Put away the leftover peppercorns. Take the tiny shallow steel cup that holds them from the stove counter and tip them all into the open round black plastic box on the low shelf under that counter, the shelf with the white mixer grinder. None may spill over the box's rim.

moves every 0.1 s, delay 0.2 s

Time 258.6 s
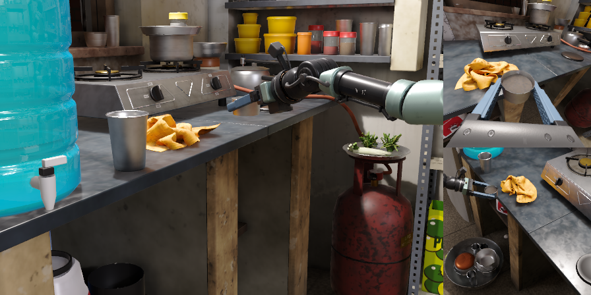C513 R512543528449534579584499555062e592524419

R495498482500499500500
R497499492
hold
hold
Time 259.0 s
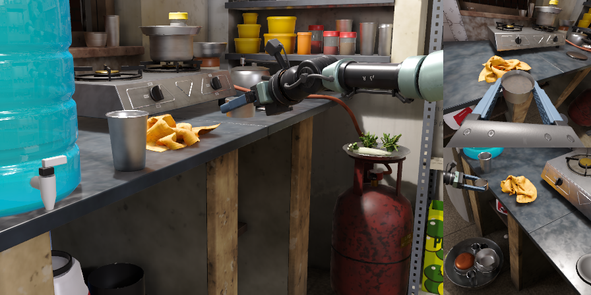C513 R509542514447534578583500556062e591511408

hold
R500501500
R500503500e499503500
R500507500e499508500
R500511500e500512500
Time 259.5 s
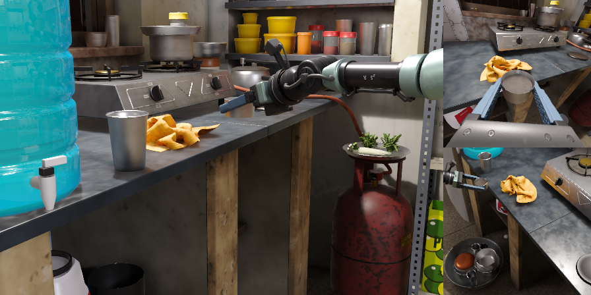C513 R508542513447534577582500557062e591511407

R500514500e500514500
R500517500e500517500
R500521500e500520500
R500524500e500521500
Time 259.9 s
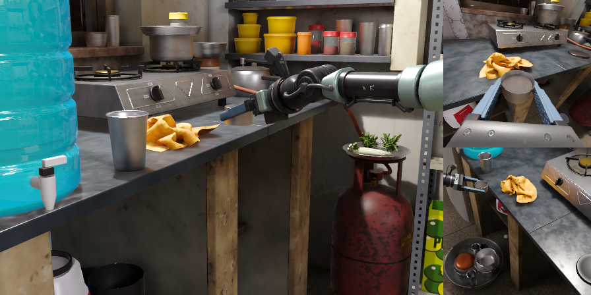C513 R508546513447534577582500557062e591516407

R501525500e500521500
R501523500e500521500
R500521500e500521500
R500520500e500521500
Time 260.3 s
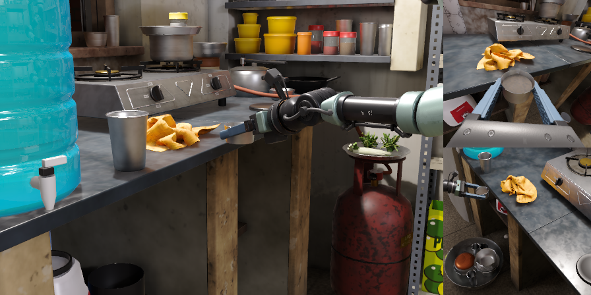C513 R509557513447534578582500557062e591525407

R500521500e500521500
R500521500e500521500
R500520500e500521500
R500520500e500521500
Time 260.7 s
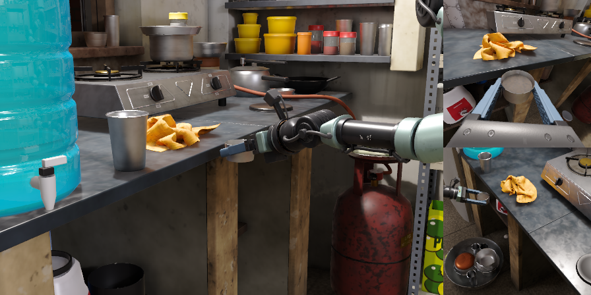C513 R509565513447534577582500557062e591534407

R500521500e500521500
R500521500e500521500
R500521500e500521500
R500520500e500521500
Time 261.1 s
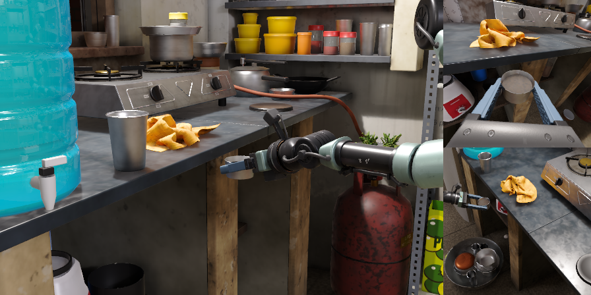C513 R509574513447534577582500557062e591543407

R500521500e500521500
R500520500e500521500
R500521500e500521500
R500522500e500521500
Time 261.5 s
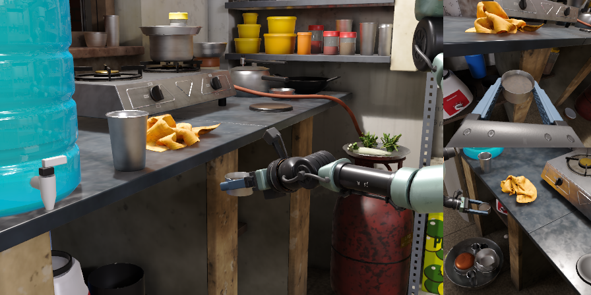C513 R509585513447534577582500557062e591553407

R500521500e500521500
R500520500e500521500
R500521500e500521500
R500521500e500521500
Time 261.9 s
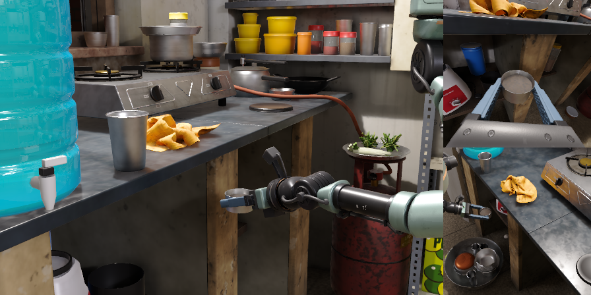C513 R509594513447534577582500557062e591562407

R500521500e500521500
R500520500e500521500
R500520500e500521500
R500521500e500521500
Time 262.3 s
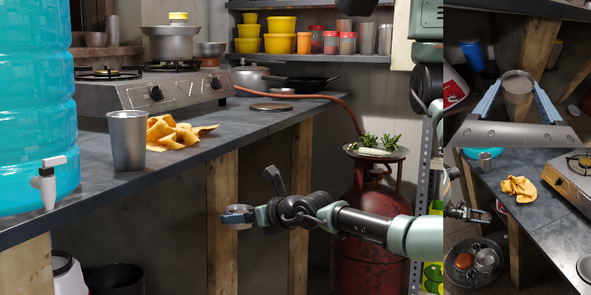C513 R508604513447534577582500557062e591572407

R500522500e500521500
R500521500e500521500
R500521500e500521500
R500520500e500521500
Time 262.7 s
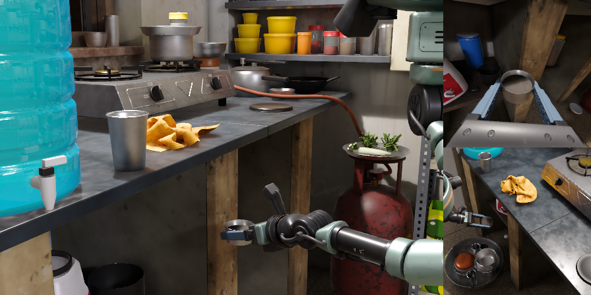C513 R508613513447534577582500557062e591581407

R500518500e500521500
R500515500e501520500
R500512500e500516500
R500508500e500510500
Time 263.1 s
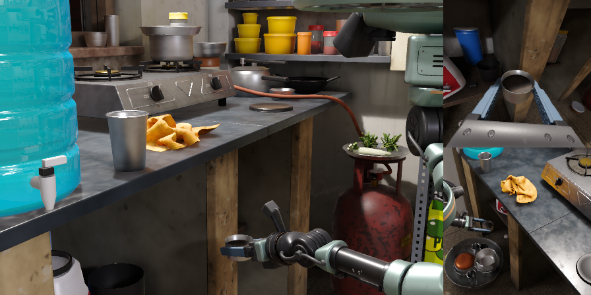C513 R508621513447534577582500557062e591590407

R500504500e500504500
hold
hold
R494503503
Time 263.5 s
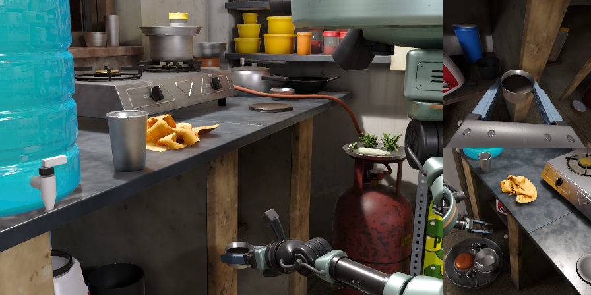C513 R509626513447534577582500557062e591595407

R486504506500499500500
R475507512500497500500
R463510517500496500500
R454512521500495500500
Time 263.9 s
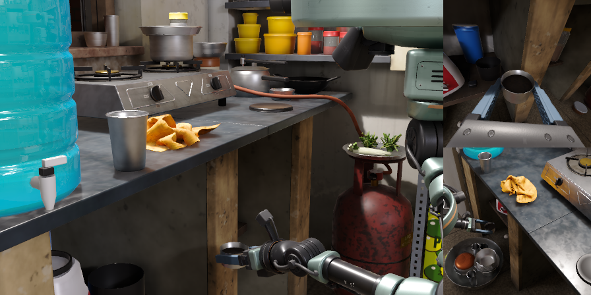C513 R504627515446534577582500558062e589597409

R448514524500495500500
R446515525499494500500
R445515525499494500500e464513542
R445515524500494500500e461504540
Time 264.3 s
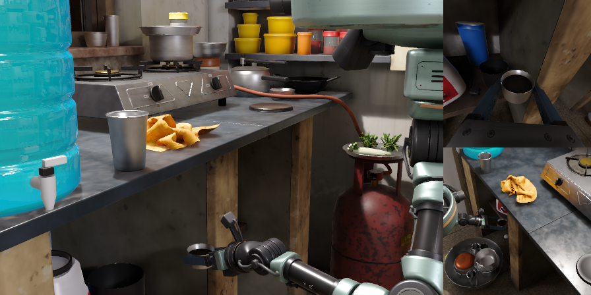C513 R483632525441534573578500563062e576608423

R445514525500494501500e461498540
R447513525501493499500e464495543
R450511525503492498500e467492546
R454510526506490496500e472491550
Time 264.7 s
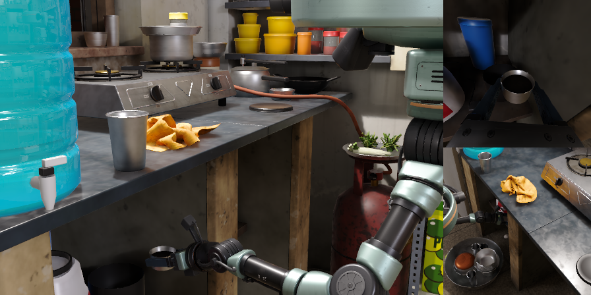C513 R459639537436535568573499569062e559610441

R459508526508488494500e478490553
R465507524509488492500e483488552
R472506521509489493500e486486548
R481504515506492495500e490486536
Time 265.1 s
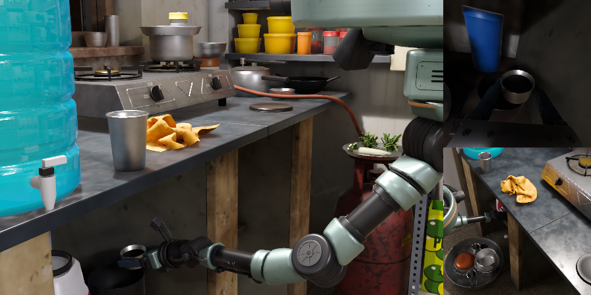C513 R442643547429534562563489577062e545605462

R488501510504495497500e493489524
R493499505e496494512
Re499498504
hold
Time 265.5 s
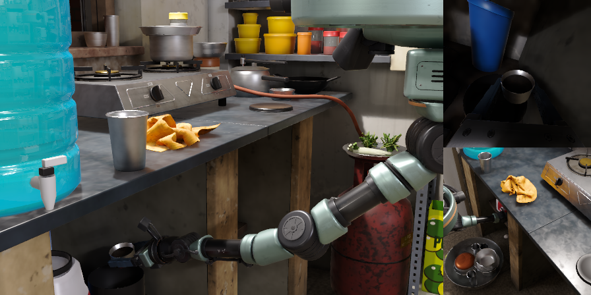C513 R433645554425534557551476582062e541599478

hold
R500500500503498498500
R500500500508496494500
R500500500514494489500
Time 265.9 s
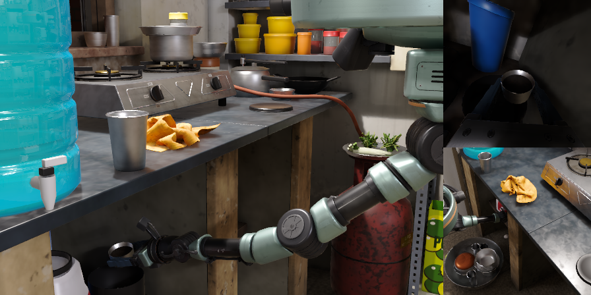C513 R433645554425534556551475583062e540599479

R500500499520491485500
R500500500524489482500
R500500501525489481500
R500500500524489482500
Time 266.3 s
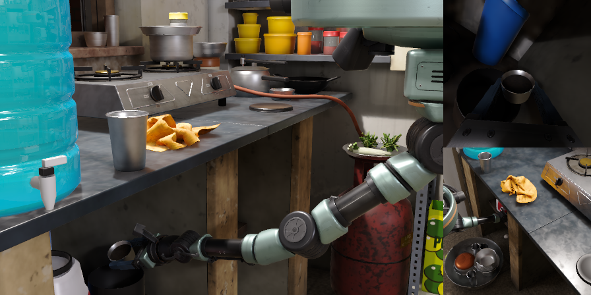C513 R433645554425534556534447578062e541600480

R501500500523489483500
R500500500523489484500
R500500500522490484500
R500500499522490483500
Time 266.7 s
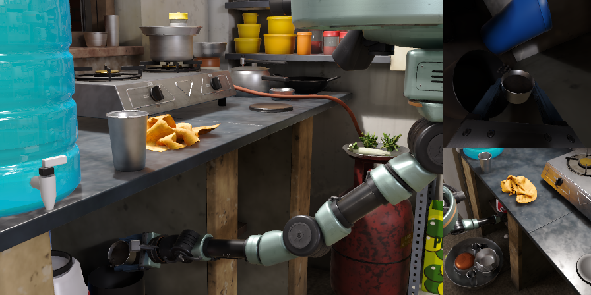C513 R433644554425534556503417555062e544602482

R499499500522490484500e501500502
R500500500521491484500
R500500500520491485500
R500500501517492488500
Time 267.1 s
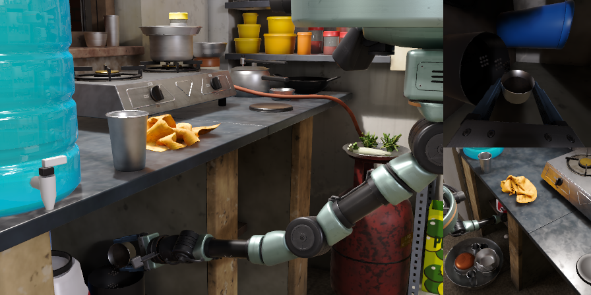C513 R433645554425534556474406523062e545603484

R500501500513494490500
R500500500511495492500
R500499499509496493500
R500500500508497494500
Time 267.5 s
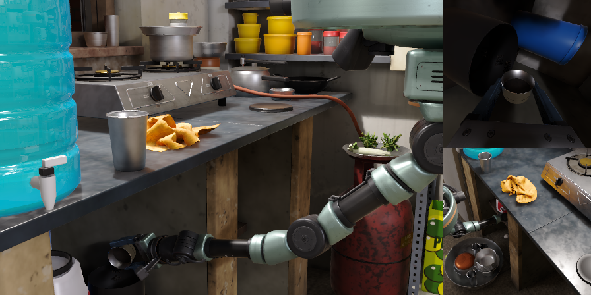C513 R433645554425534556456410496062e546603486

R500500501508497494500
R500500500508496494500
R500500500508496494500
R500500499507496494500
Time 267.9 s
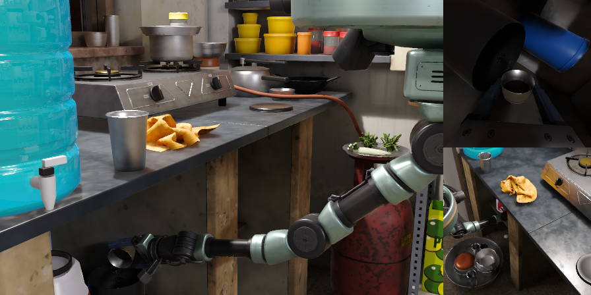C513 R433645554425534557448416482062e546603487

R500500500507497495500
R500500500507497495500
R499500500506497495500
R500500500504498497500
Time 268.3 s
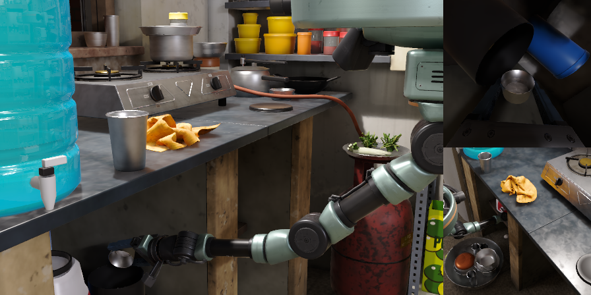C513 R433645554425534557443424470062e547603488

R500500500502499499500
R500500500501500499500
hold
hold
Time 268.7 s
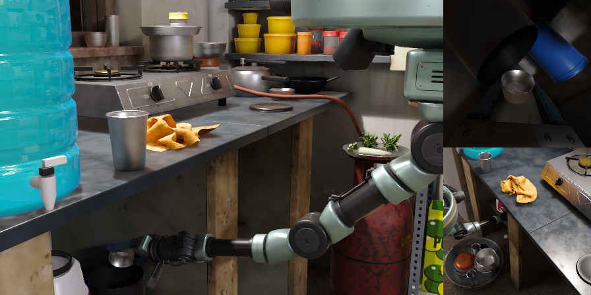C513 R433645554425534556441428464062e547603488

hold
R505496497497502503500
R512492493493505506500
R521485487486510511500
R530478482480515516500
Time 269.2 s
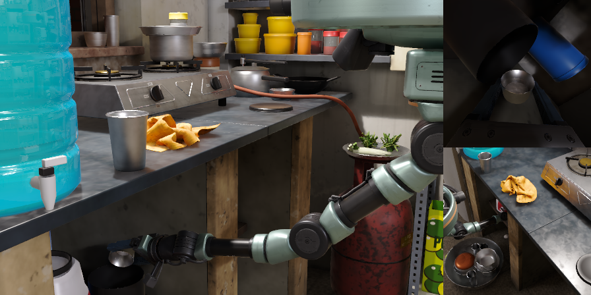C513 R433644554425534557440428465062e548605487

R538473477476519521500
R544469474473522526500
R547467474472524528500
R548466474472524529500
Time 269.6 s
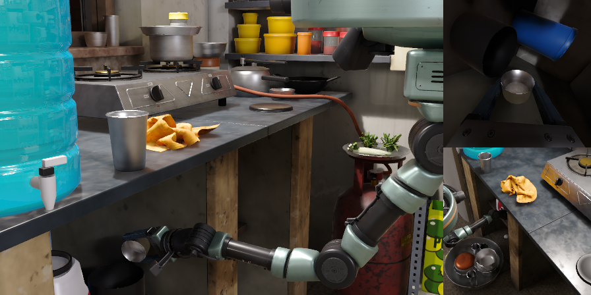C513 R446635546430535562456410501062e560616477

R548466473473524530500
R547466473474525531500
R547467473475525531500
R548467473476524532500
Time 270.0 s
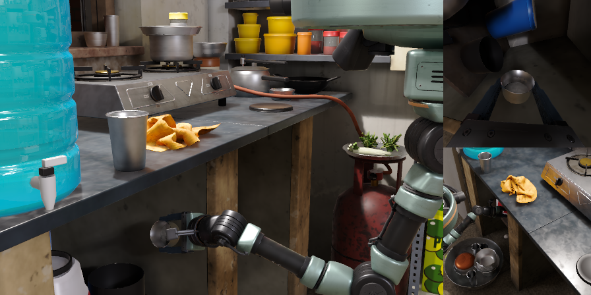C513 R467620533438534571505412547062e575623469

R548466473477524533500
R547466473478524534500
R545464478481523532500
R541461485485522527500
